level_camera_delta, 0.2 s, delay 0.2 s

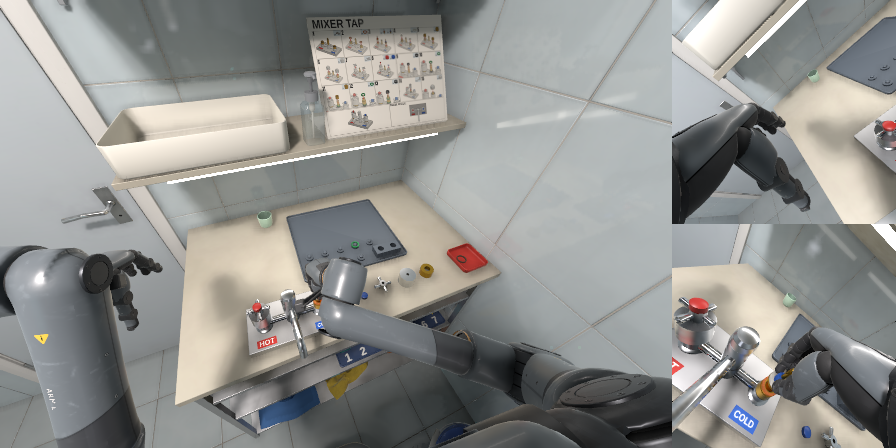R -49 565 352, -4 100 3, -41 -4 91, 8, tips 17 33 124, 25 59 124, 6 58 124, -14 43 56. L -368 409 250, 0 100 0, 26 0 -96, 96, tips 17 13 122, 29 -106 123, 6 -107 125, -18 -107 121. Base. Camera 681, 0 68 73, 100 0 0

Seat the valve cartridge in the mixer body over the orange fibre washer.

R501510501500500500492t502519494i499490497m500491496r500500500 L500500501 B500500500
